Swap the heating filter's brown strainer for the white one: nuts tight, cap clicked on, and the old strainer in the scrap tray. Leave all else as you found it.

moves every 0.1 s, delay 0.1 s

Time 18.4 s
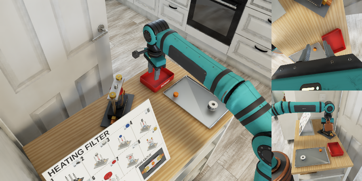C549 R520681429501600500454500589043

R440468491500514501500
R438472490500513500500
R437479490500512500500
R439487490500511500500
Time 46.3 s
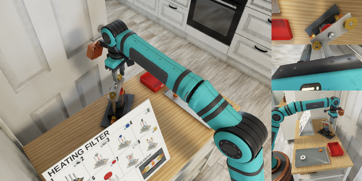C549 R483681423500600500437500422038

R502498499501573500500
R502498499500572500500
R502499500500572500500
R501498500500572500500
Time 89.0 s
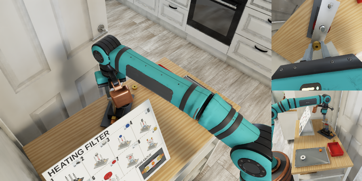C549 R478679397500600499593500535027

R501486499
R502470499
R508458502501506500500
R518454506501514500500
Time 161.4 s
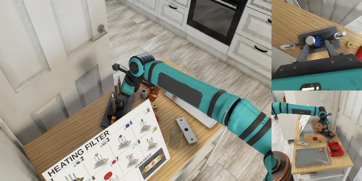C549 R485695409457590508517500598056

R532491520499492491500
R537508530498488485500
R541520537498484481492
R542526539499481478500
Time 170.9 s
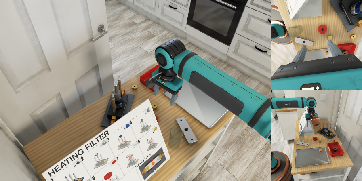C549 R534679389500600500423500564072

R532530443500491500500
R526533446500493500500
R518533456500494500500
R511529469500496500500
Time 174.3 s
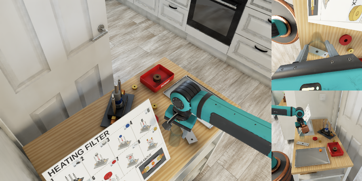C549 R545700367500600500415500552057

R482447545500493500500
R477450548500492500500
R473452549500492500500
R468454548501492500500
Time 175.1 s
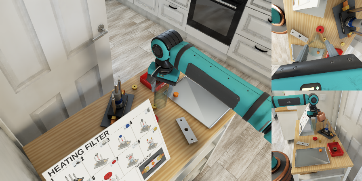C549 R527669396501600500407500537057

R446464534500490500500
R441467529500491501500
R438470524500491501500
R434475519500492501500
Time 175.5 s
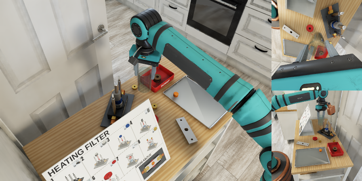C549 R509658406500600500404500527057

R431482513500493500500
R435494507500494500500
R446508502500495500500
R464524499
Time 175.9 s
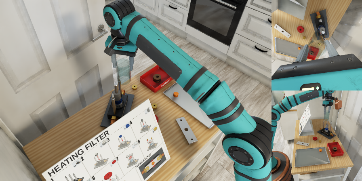C549 R488653410501600500402501520057

R481537498500498501500
R494547498
R499553499
R501550500
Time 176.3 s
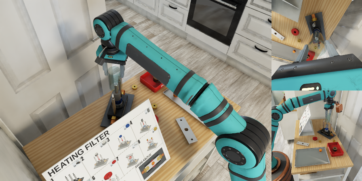C549 R480665410500600500401500517057

R501542500
R502530500
R502519499
R502510499
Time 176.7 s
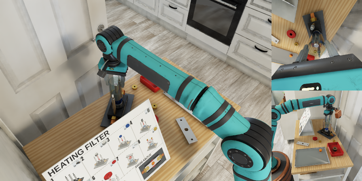C549 R480679410500600500401500517057

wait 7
R502498500
hold
hold
R502505499
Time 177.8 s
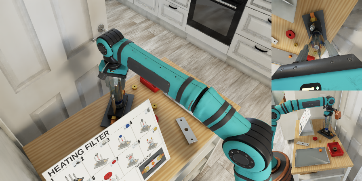C549 R481681410500600500401500517057

R502513499
R502523499
R502528499
R502523499
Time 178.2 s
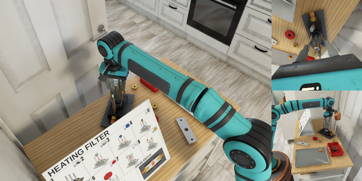C549 R481685410500600500401500517057

R502515499
R501507500
R501503500
R501503500
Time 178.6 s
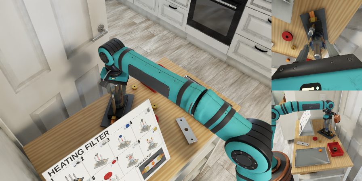C549 R481692410500600500401500517057

R501503500
R502505499
R501506499
R502505499
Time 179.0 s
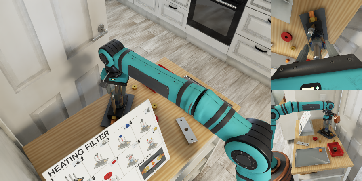C549 R481693410500600500401500517057

hold
hold
R501499500
hold
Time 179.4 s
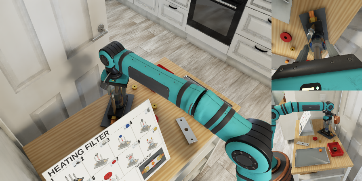C549 R481695410500600500401500517057

hold
R501499500500500500515
hold
hold
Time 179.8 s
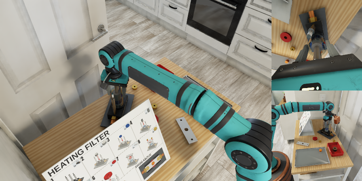C549 R481695410500600500401500517069

hold
R502489499
R502473499
R501454499
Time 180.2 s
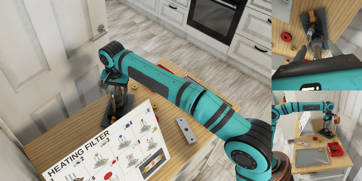C549 R481694410500600500401500517072

R501441500
R502434499
R505432499500501500500
R511438496500502500500
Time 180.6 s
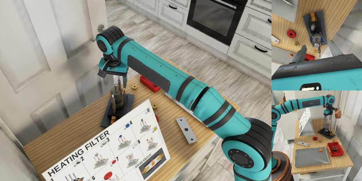C549 R481676410500600500401500517072

R518450493
R527472489500503500500
R536497486500503500500
R542521483500504500500
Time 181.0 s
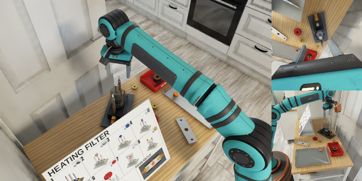C549 R486661408500600500402500520072

R544538483500504500500
R543548483500504500500
R541554484500505500500
R538556485500505500500
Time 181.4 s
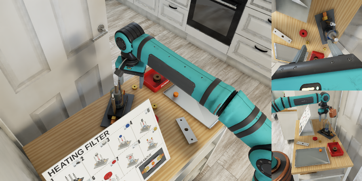C549 R500673403500600500403500524072

R536558485500505500500
R534558486500504500500
R534559487500504500500
R532559488500504500500
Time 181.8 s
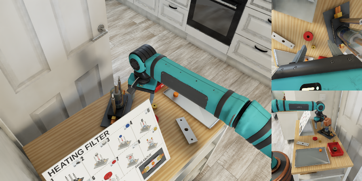C549 R511693399500600500404500529072

R531558488501504500500
R526552489
R520541491501502500500
R513528494
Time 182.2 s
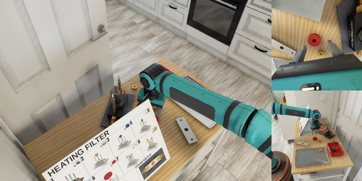C549 R520711395500600500406500533072

R508517497500501500500
R505508498
R503503499
hold
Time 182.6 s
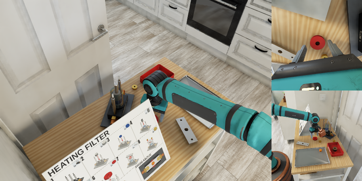C549 R523717394500600500406500534072

hold
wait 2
R501512502
R501523505
R501524505
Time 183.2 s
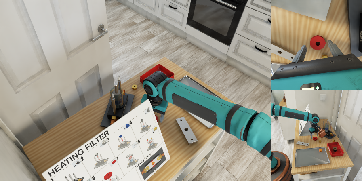C549 R523719395500600500406500534072

hold
hold
hold
hold
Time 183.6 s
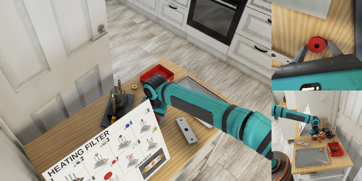C549 R523724396500600500406500534072

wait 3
R500499500
hold
hold
R501499499500500500472
R501499499
hold
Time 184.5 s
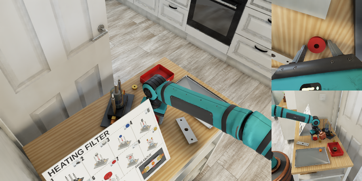C549 R523724396500600500406500534071

hold
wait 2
R500492500
R498480500
R493463502500499500500
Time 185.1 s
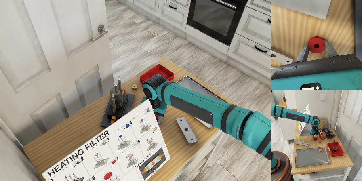C549 R523724396500600500406500534053

R485448505500498500500
R478438508500497500500
R473434510500497500500
R470432511500496500500
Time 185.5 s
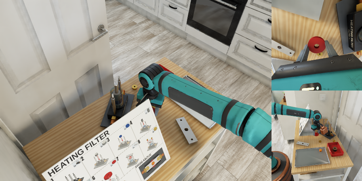C549 R518708398500600500405500532053

R468432511500496500500
R466432512500495500500
R466433512500495500500
R464434513500495501500
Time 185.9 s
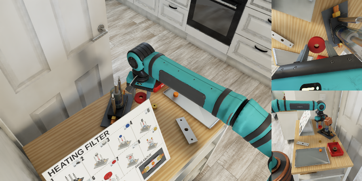C549 R507686401501600501404500528053

R462436514499495501500
R459441515499495500500
R456449516499495500500
R457467515500496500500
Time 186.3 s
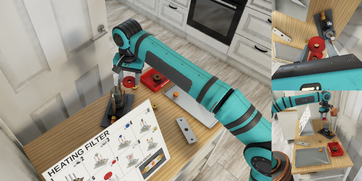C549 R494666405500600500402500522053

R463492513500497500500
R472516510500497500500
R483533506
R492535503500498501500
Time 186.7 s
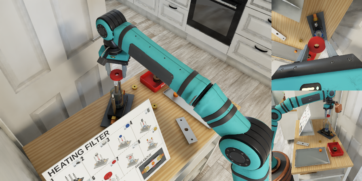C549 R482664409501600500402501518053

R498528501
R500517500
hold
hold
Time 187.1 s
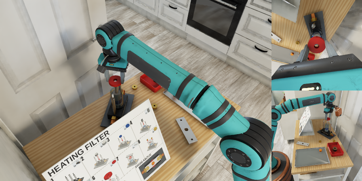C549 R481673410500600500401500517053

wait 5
R502498500
hold
hold
R502506499
R502513499
R502521499
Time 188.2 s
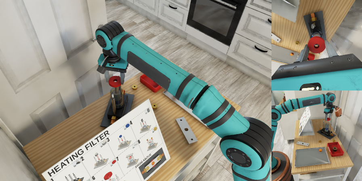C549 R481674410500600500401500517053

R502525499
R502525499
R502523499
R502518500
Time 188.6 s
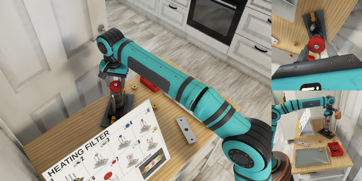C549 R481682410500600500401500517053

R502514500
R501508500
R501504499
R501500499
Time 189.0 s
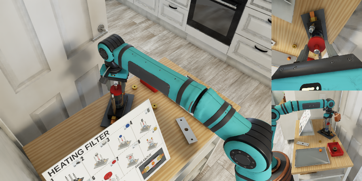C549 R481688410500600500401500517053

hold
hold
R501499500500500500519
hold
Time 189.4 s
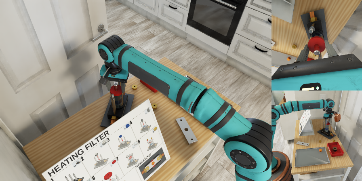C549 R481688410500600500401500517053

hold
hold
R502496499
R502487499
R502476499
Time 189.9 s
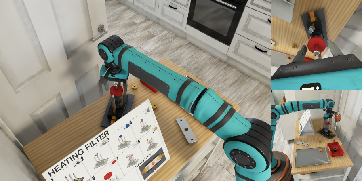C549 R481688410500600500401500517072

R502464500
R503458499
R510457497500499500500
R521461492500497500500
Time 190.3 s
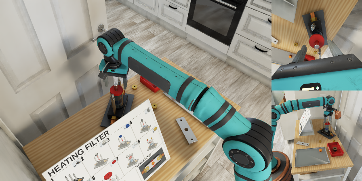C549 R481679410500600500401500517072

R538472486500495500500
R553484480500493500486
R563497476500492500500
R567506475500491500500
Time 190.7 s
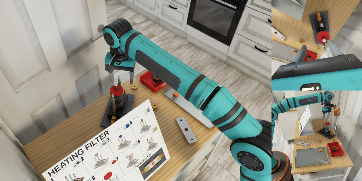C549 R490669407500600500401500513064

R568514475500490500500
R566519476500489500500
R565523476500488500500
R564526476500488500500
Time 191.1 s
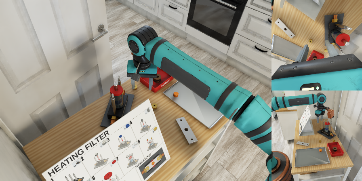C549 R512673400500600500400500502058

R563529476500487500500
R562532477500487500500
R560535478500488500500
R558538479500488500500
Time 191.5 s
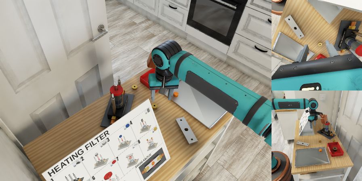C549 R532682393500600500401500488058

R555542479500489499500
R552546480501489499500
R546551482501490499500
R540554485501491500500
